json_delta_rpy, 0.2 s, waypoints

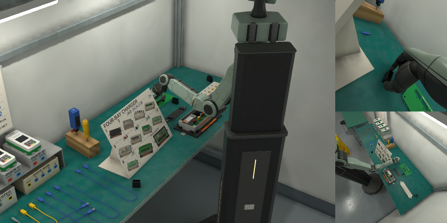R 475 467 37, 0 0 -100, 15 99 0, 26, tips 20 25 149, 20 88 150, 8 52 90, -13 48 80. Base. Camera -1705 514 1428, 85 -7 -53, -8 -100 0

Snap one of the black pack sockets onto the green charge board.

{"arm": {"position": {"x": 0.2, "y": -0.6, "z": -3.4}, "rotation": {"roll": 0.1, "pitch": -0.1, "yaw": -0.1}, "grip": 0.19, "thumb": {"thumb_x": 0.0, "thumb_y": 2.1, "thumb_z": 0.0}, "index": {"index_x": 0.0, "index_y": -5.1, "index_z": 0.0}, "middle": {"middle_x": 0.0, "middle_y": 0.0, "middle_z": 0.1}, "ring": {"ring_x": 0.0, "ring_y": -0.3, "ring_z": 0.3}}, "base": {"forward": 0.1, "left": 0.0, "turn_left": 0.0}}
